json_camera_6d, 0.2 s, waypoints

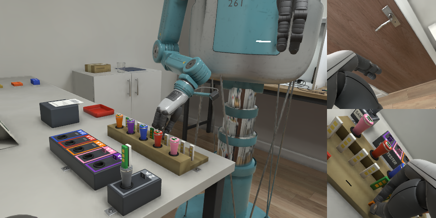R 1 76 745, -22 93 30, -69 7 -72, 0, tips 15 41 124, 16 56 125, 7 44 73. L 207 -112 422, -4 96 28, 39 -24 89, 96, tips 15 12 123, 21 -106 124, 4 -106 125. Base. Camera 313, 4 -96 -28
{"right": {"position": [0.001, 0.076, 0.745], "rotation": [0.689, 0.362, -0.628, -0.692, 0.069, -0.719], "gripper": 0.000, "thumb": [0.015, 0.041, 0.124], "index": [0.016, 0.056, 0.125], "middle": [0.007, 0.044, 0.073]}, "left": {"position": [0.207, -0.112, 0.422], "rotation": [-0.921, -0.143, 0.361, 0.387, -0.244, 0.889], "gripper": 0.096, "thumb": [0.015, 0.012, 0.123], "index": [0.021, -0.106, 0.124], "middle": [0.004, -0.106, 0.125]}, "base": [0.000, 0.000, 0.000]}

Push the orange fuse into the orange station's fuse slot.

{"right": {"position": [0.001, 0.070, 0.743], "rotation": [0.689, 0.358, -0.631, -0.693, 0.069, -0.717], "gripper": 0.000, "thumb": [0.016, 0.052, 0.121], "index": [0.018, 0.044, 0.121], "middle": [0.007, 0.044, 0.070]}, "left": {"position": [0.207, -0.112, 0.422], "rotation": [-0.921, -0.143, 0.361, 0.387, -0.244, 0.889], "gripper": 0.096, "thumb": [0.015, 0.012, 0.123], "index": [0.021, -0.106, 0.124], "middle": [0.004, -0.106, 0.125]}, "base": [0.000, 0.000, 0.000]}
